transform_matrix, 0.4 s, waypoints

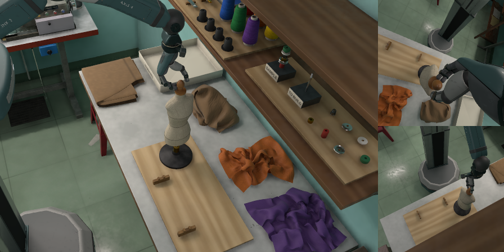R 697 1 426, 59 -12 -80, -78 16 -60, 35, tips 15 21 124, 24 72 125, 7 72 125. Camera 410 -994 1317, 22 65 -73, 97 -25 7
matrix: -0.198 -0.784 0.589 0.697 -0.980 0.158 -0.119 0.001 0.001 -0.600 -0.800 0.426; gripper: 0.035; thumb: 0.015 0.021 0.124; index: 0.024 0.072 0.125; middle: 0.007 0.072 0.125

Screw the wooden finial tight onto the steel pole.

matrix: -0.201 -0.783 0.588 0.696 -0.980 0.160 -0.121 0.001 0.001 -0.601 -0.800 0.425; gripper: 0.026; thumb: 0.015 0.025 0.124; index: 0.024 0.068 0.125; middle: 0.007 0.067 0.125
